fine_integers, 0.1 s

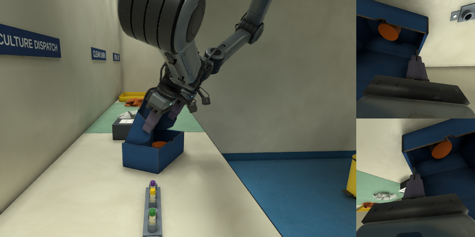R 375 -163 148, 50 1 -87, 3 100 3, 2. L 368 24 147, 49 2 -87, -8 100 -2, 2. Base. Camera -14 636 346, 40 -89 -23, -91 -42 2
37510,-16267,14751,528,26166,244,175,36819,2448,14735,-1114,26234,-43,174,0,0,0

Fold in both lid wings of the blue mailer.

36727,-16283,13673,391,25211,286,0,36153,2423,13751,-963,25197,-112,0,-14,7,1
